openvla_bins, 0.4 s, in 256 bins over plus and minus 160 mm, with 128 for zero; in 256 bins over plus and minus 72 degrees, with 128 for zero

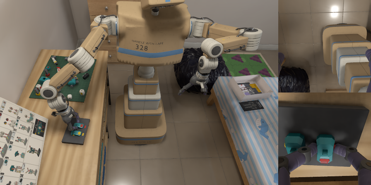R -364 190 1050, 14 63 76, 9 -78 63, 21, tips 0 -17 144, 0 21 146. L 304 4 1020, -7 61 79, -100 1 -9, 126, tips 0 75 146, 0 -74 147. Base. Camera 1784, 7 -61 -79

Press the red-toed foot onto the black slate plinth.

128 124 122 128 128 128 14 128 125 132 128 132 135 127 129 128 128 128 128 255 128 128 128 128 128 128 128 128 128
